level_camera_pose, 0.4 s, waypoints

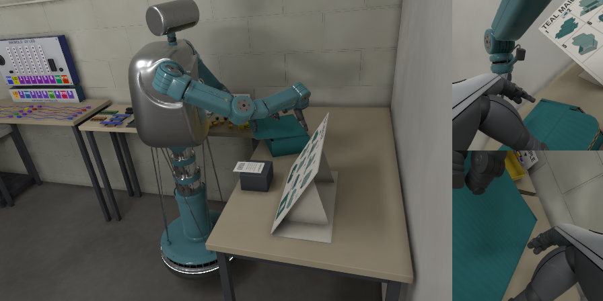R 277 706 1496, 26 97 1, -5 0 100, 96, tips 15 -12 123, 21 106 124, 4 106 125. L 103 675 1465, 48 87 -14, -83 50 24, 96, tips 15 16 120, 21 -106 124, 4 -106 125. Base. Camera 811, -6 47 88, 99 12 0
R569676624526597501495500600096t500500500i500500500m500500500 L526669616548587486417550524096t500500500i500500500m500500500 B500500500

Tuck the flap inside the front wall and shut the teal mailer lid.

R569680624t500499500 L526671616t501500500m500499499
